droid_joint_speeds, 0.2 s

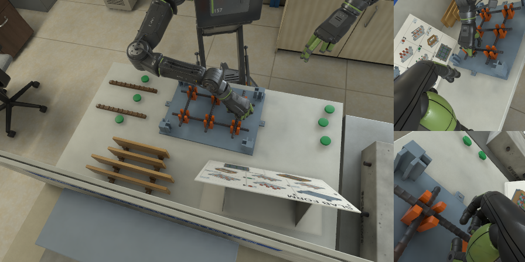R joints 78 31 -86 95 77 -52 -5, 507 -13 42, 9 -4 -100, 37 93 0, 12, tips 17 28 106, 17 67 108, 7 43 74, -10 40 66, -21 39 60. L joints 79 66 -45 109 107 -88 -13, 410 257 265, 0 0 -100, -50 86 0, 96, tips 15 10 124, 24 -104 125, 6 -105 125, -10 -40 66, -22 -39 59. Torso joints 349. Base. Camera 995 -144 916, -45 -5 -89, 8 99 -9

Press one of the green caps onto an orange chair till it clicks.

[0.21, 0.06, 0.14, 0.13, 0.15, -0.25, 0.10, 0.87, 0.000, 0.000, 0.000, 0.000, 0.000, 0.000, 0.000, 0.000, 0.000, 0.000, 0.000, 0.000, 0.000, 0.000, 0.000, 0.06, -0.14, -0.08, -0.33, -0.31, -0.01, 0.12, 0.24, 0.000, -0.034, 0.000, 0.000, 0.047, 0.002, 0.000, 0.034, 0.000, 0.000, 0.000, 0.000, 0.000, 0.000, 0.000, 0.000, 0.000, 0.000, 0.00]
